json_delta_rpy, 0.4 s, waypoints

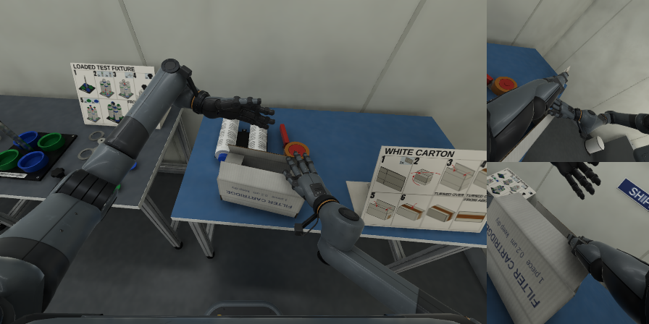R 473 -174 938, 43 6 -90, 88 16 44, 32, tips 58 103 74, 34 145 94, 6 158 95, -22 149 91. L 520 1 1155, -89 -44 -13, -45 88 17, 27, tips 58 -103 74, 33 -143 97, 6 -150 106, -22 -144 97. Base. Head 0 52. Camera 124 1 1518, 62 0 -78, 0 -100 0

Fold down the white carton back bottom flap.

{"right": {"position": {"x": -16.9, "y": 3.0, "z": -19.9}, "rotation": {"roll": -0.1, "pitch": 2.3, "yaw": -0.1}, "grip": 0.16, "thumb": {"thumb_x": -0.1, "thumb_y": 0.4, "thumb_z": 0.0}, "index": {"index_x": -1.0, "index_y": -10.3, "index_z": 10.8}, "middle": {"middle_x": 0.0, "middle_y": -7.4, "middle_z": 9.5}, "ring": {"ring_x": 1.0, "ring_y": -7.0, "ring_z": 9.0}}, "left": {"position": {"x": 1.4, "y": -1.0, "z": -0.7}, "grip": 0.27, "index": {"index_x": -0.1, "index_y": -0.2, "index_z": -1.1}, "middle": {"middle_x": 0.0, "middle_y": -2.8, "middle_z": -3.7}, "ring": {"ring_x": -0.1, "ring_y": 0.1, "ring_z": 0.1}}, "head": {"pan": 0.0, "tilt": 0.1}}
